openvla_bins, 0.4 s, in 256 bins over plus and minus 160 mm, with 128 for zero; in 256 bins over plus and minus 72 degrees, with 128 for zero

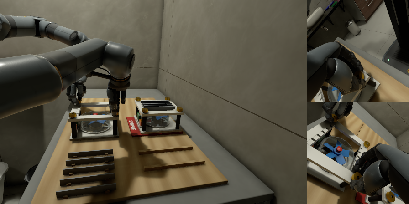R -141 32 637, -6 95 30, -21 -31 93, 22, tips 17 30 124, 26 69 124, 6 68 125, -13 40 66. L -315 -12 732, -8 95 31, 13 -30 95, 18, tips 17 -29 124, 25 -62 125, 6 -65 125, -13 -40 67. Base. Camera 1171, 7 -95 -31

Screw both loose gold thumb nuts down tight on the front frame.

128 128 128 128 127 127 7 129 132 127 128 126 128 128 123 126 128 128 126 129 128 128 129 127 128 5 129 121 126 128 129 127 128 131 127 128 128 125 128 128 128
